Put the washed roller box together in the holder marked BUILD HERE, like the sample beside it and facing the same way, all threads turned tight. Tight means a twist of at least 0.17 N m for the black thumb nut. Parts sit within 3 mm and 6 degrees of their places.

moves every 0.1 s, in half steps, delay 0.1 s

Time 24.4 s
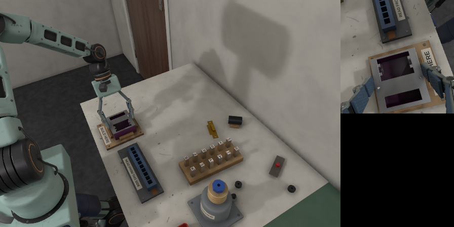C546 R434677419521591465412502453097e374559392

hold
hold
hold
hold
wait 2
R500472500503502500500
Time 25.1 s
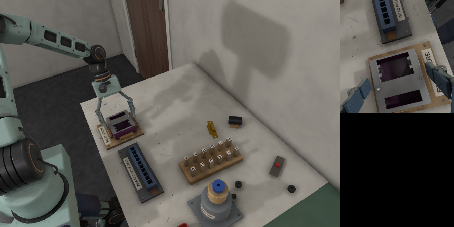C546 R434678419522591464412503453111e373560392

R507446501506504500500
R540448500514508500500
R576470497521514499478
R600486496524516499500
R606496496523514500500
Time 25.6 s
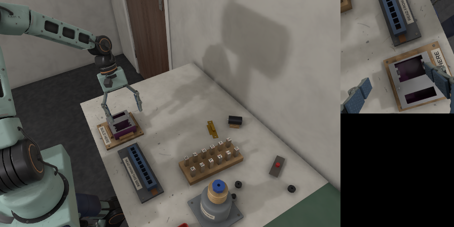C546 R446668418520595474408508461105e378552387

R607500498521514499500
R610500498521514499500
R610500498523514500500
R610500498523516500500
R610500498521516502500
